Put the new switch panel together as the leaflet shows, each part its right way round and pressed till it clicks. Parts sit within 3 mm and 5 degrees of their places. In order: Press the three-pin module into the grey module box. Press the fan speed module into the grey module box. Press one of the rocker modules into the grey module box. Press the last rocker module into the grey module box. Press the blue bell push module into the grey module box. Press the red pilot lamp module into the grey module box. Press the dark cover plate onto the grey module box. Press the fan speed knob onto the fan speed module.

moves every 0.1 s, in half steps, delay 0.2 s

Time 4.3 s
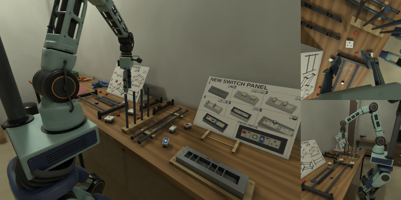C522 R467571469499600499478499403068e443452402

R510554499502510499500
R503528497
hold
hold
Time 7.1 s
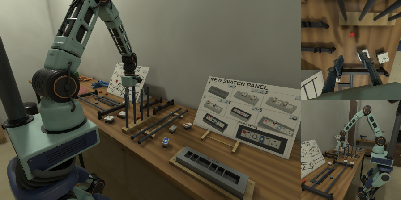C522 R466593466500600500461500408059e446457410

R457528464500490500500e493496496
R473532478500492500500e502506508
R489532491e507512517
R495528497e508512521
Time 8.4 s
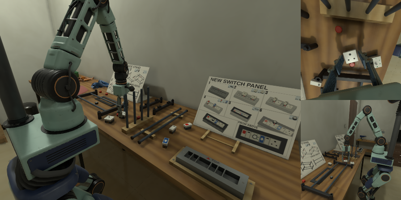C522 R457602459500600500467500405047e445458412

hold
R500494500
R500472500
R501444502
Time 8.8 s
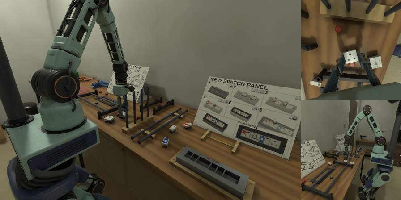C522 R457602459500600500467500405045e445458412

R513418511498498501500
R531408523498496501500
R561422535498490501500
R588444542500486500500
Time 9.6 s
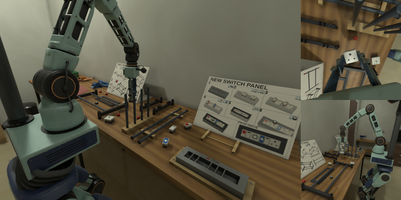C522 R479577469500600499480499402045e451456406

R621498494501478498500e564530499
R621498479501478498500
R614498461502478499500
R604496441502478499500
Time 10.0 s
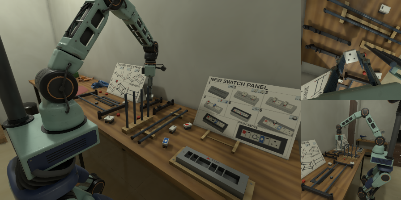C522 R506576470500600499497499400045e465464407

R592496421501478498500
R582496411499478498500
R572496406499480498500
R568496401500480500500
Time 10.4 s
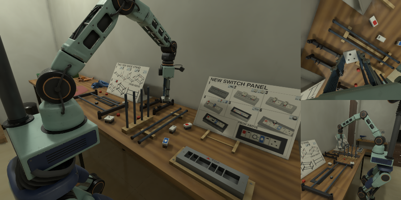C522 R529576455500600500514500401045e473465399

R562496394500478500500
R556496394500478500500
R551496389499478498500
R546496386498478499500
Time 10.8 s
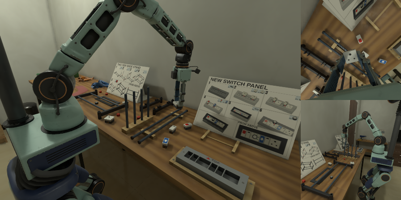C522 R545575430500600500532500405045e478465387

R539496384498478501500e511498441
R532496383500478500500
R525496379500478500500
R519496379500480500500
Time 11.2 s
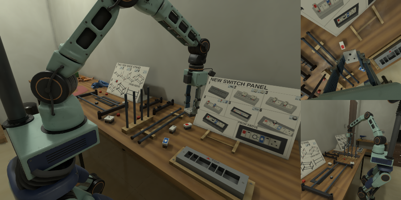C522 R553574407500600500545500411045e480464375

R514496378498478499500
R513494380498478499500
R511492381500478500500
R512494378500478500500
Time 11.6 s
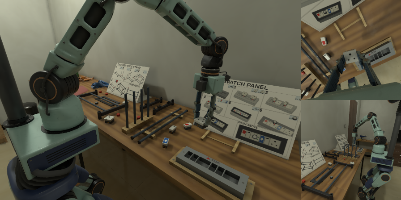C522 R557573377501600500561499421045e479463363

R521496378500480500500
R531500384498482501500
R542520402498488501500
R545542423498492501500
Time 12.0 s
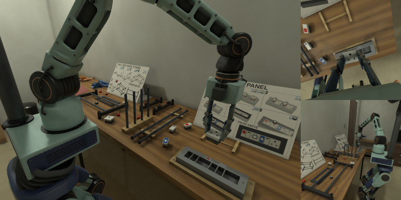C522 R560572353500600500572500430045e480466352

R532554456
R512548484e516524483
R502528499499500496500e504510491
hold
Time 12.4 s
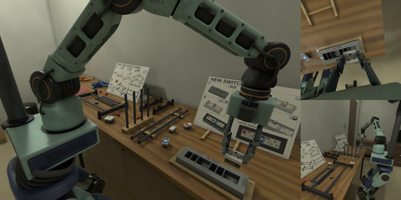C522 R567581339499600500575501434045e488476345

hold
hold
R500514500
R501526498
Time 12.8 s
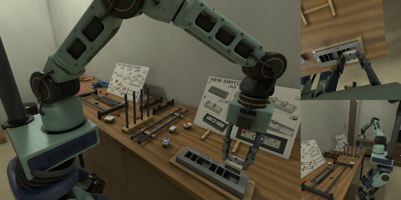C522 R568583340500600500575499434045e487476345

R501528498
R501520498
R502512499
hold
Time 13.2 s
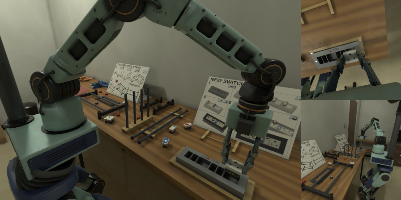C522 R568588339500600500575500434045e489478345

hold
hold
R498502501
R498510501
R500518500
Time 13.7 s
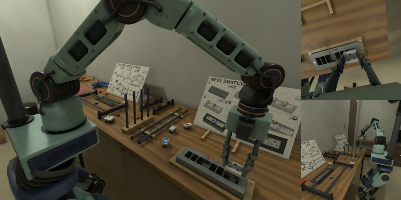C522 R568589339500600500575499434045e489478345

R500524500
R500526500
R500528500
R500526500
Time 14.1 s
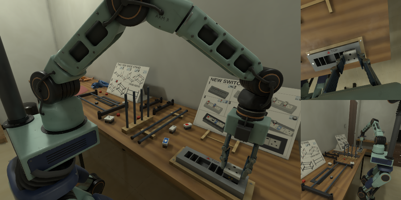C522 R568593339500600500575500434045e491480344

R500522500
R500520500
R500524500
R500524500
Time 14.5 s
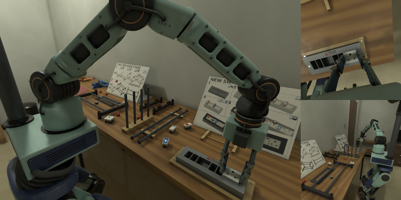C522 R568596339501600499575499434045e492482344

R500524500
R500526500
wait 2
R500512500
R500500500500500500513
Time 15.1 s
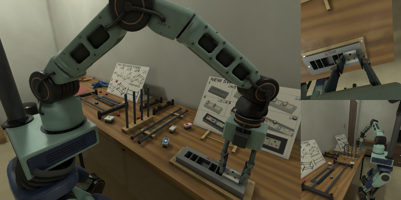C522 R568597339501600499575499434045e492482344

R500498500
hold
hold
R500494500
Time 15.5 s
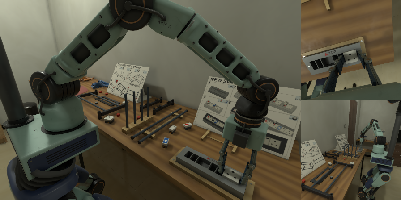C522 R568597339501600499575499434058e492481345

R500472500
R500446506
R490426532500498500500
R478426562
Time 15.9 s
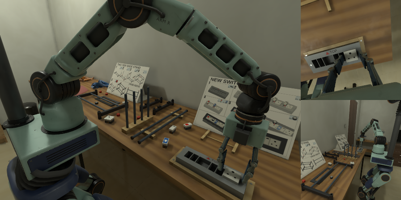C522 R568590340501600499575499434058e490479345

R467448590501496502500
R462472610501496502500
R459486617501494502500
R459488615501494502503
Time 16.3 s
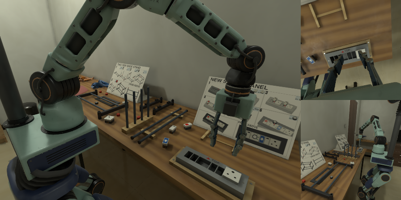C522 R561579358501600499577499436058e483468354

R459490615500494500503
R459490617500494500500
R459490617501494502500
R461490614501494502500e491490536
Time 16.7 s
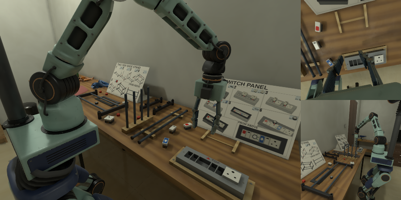C522 R553576384501600499580499440061e478463365

R459490617502494501500
R459490617502492501500
R459490617500492500500
R459488617500494500500
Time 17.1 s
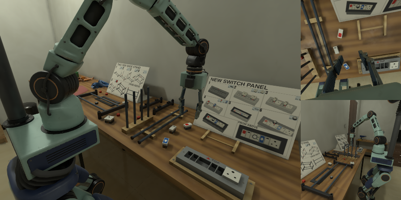C522 R543574413500600500583499445061e475461374

R459488615501494502500
R459490615502494501500
R456492613502494499500
R454490614500492500503
